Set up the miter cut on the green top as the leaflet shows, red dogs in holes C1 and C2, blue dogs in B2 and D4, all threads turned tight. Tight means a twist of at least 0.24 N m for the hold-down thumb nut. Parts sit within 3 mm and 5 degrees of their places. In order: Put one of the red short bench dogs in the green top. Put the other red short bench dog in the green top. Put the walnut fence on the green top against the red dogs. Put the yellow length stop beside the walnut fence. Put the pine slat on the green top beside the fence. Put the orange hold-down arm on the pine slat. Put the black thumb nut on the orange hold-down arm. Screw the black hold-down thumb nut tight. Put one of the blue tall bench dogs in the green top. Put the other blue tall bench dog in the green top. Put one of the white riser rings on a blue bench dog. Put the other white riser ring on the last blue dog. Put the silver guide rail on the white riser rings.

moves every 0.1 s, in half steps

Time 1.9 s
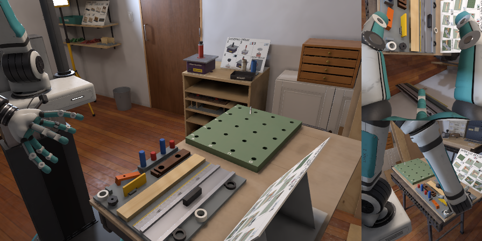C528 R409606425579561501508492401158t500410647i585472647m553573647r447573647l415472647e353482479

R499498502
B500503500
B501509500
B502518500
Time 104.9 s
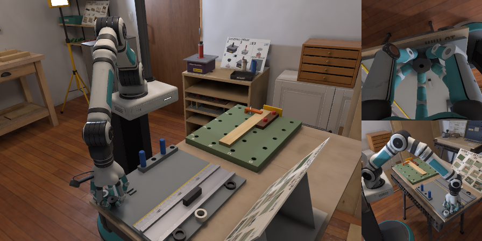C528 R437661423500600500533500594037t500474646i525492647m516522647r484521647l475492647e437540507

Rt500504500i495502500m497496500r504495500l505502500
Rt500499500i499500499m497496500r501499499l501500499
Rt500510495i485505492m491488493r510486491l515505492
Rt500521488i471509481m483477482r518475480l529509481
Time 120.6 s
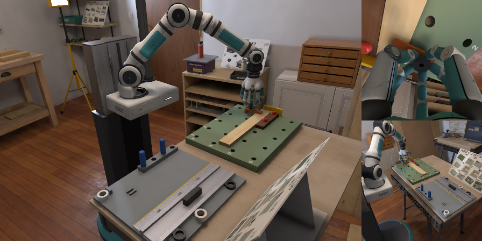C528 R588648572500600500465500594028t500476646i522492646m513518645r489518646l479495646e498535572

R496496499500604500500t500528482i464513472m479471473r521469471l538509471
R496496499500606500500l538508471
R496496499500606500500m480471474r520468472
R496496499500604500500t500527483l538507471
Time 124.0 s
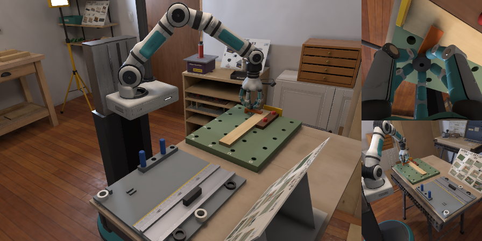C528 R587648572500600500408500461033t500473646i525492646m514520646r487519646l477494646e498535572

R497498500500424500500r499502499l498500499
R499496502500408500500t500499500
R499498502500400500500i500499499r500501500
R497498500500398500500t500501500
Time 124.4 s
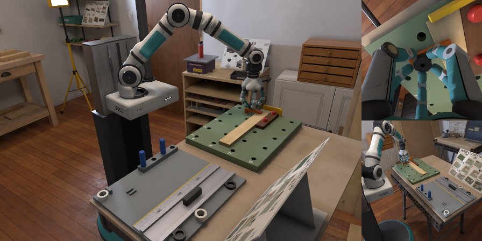C528 R587648572500600500454499411036t500473646i526492646m515522646r486521645l475494646e498535572

R498498499500398500500
R498496499500398500500i500500501
R497498500500398500500i500500501
R497498500500398500500
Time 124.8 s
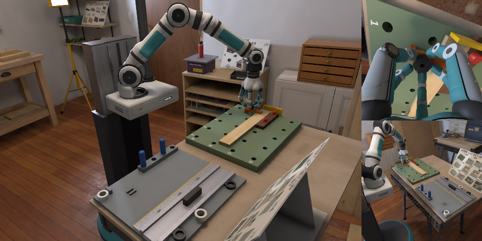C528 R587648572500600499529499404036t500474645i526491646m515522645r486521646l475494646e498535572

R497498500500398500500r501499500
R497498500500398500500
R497496500500398500500
R497496500500398500500
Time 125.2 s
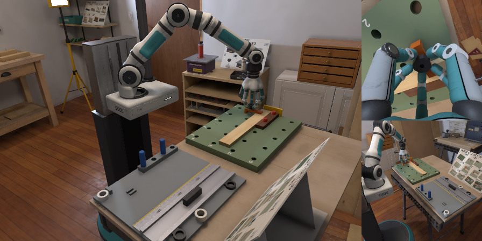C528 R587648572500600499588499452036t500474645i526491646m515521645r485521646l475494646e498535572

R497498500500398500500l501500500
R497498500500398500500r502499499
R497498500500398500500r502499499
R497498500500398500500r503499499
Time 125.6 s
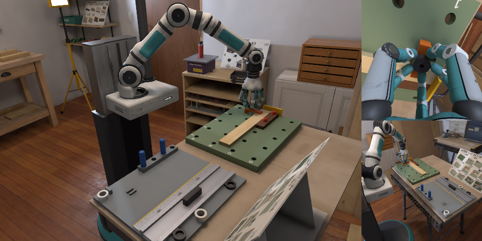C528 R587648572501600500596499526035t500474645i526491646m515521645r485521646l475493646e498535572

R497498500499398502500
R497498500499398502500r503498499
R496498502500398500500
R497496500500398500500
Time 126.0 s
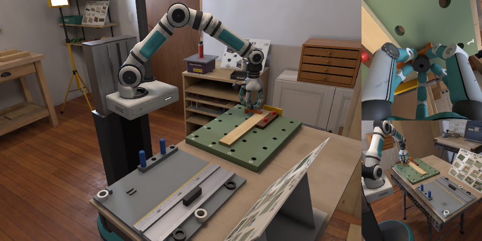C528 R587648572500600500559500581035t500474645i526491646m515521645r486520646l475493646e498535572

R497496500500398500500
R497498500500398500500
R496498499500400500500r502499499
R496498499500408500500
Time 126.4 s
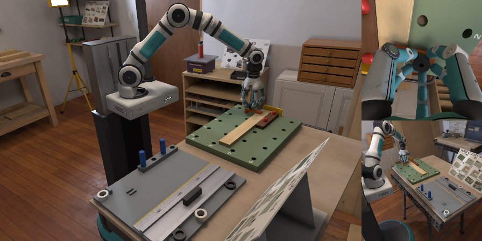C528 R587648572500600500478500597035t500474646i526491646m515521645r487520646l475493646e498535572

R496498499500420500500
R497498500500450500500r501499499
R497498500500480500500
hold
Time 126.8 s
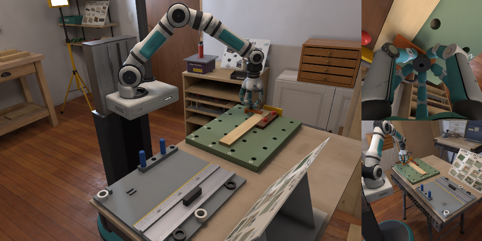C528 R587648572500600500449500586035t500474646i526491646m515521645r487520646l475493646e498535572

hold
Rt500499501m501501501r499501500l500498501
R496498499500502500500t500502501i497501500m499498501r498501501l503500501
R497498500500506500500t500503501i496502500
R497496500500512500500t500504500m498497501l502500500
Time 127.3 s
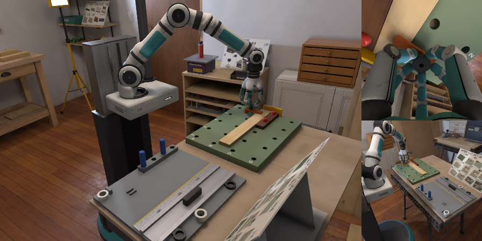C528 R587648572500600500452500587035t500475647i524492646m514520646r485521646l476493647e498535572

R497498500500530500500t500499499i496502500m497496500r499501500l500499499
R497498500498554499500t500499499i501500500m497496500
R497498500500578497500t500512495i486505493m491488492r509488493l516505492
R497498500501594498500t500521490i475508484m484479483r516478485l528508484
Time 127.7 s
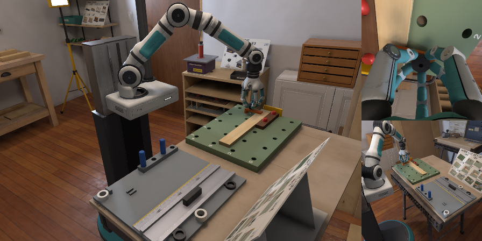C528 R587648572500600500496500600030t500476646i521493646m514517647r486519645l477493646e498535572

R498498499500600500500t500526486i468511477m479474476r520473479l535511476
R497496500500602500500t500528483i465511473m477471471r521471475l539511471
R497496500501602498500t500527483l539509472
R497496500501602498500
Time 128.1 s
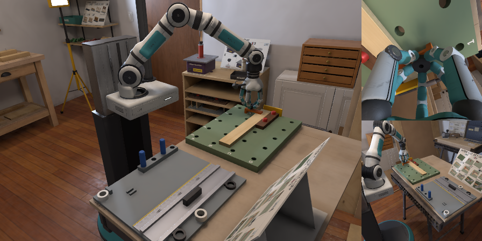C528 R587649572500600500559500581028t500478646i520493645m515516646r488519645l478495646e498535572

R497496500500602500500i466512474m476472472r520470475l539508472
R497496500500602500500
R497496500501602498500
R497496500501604498500
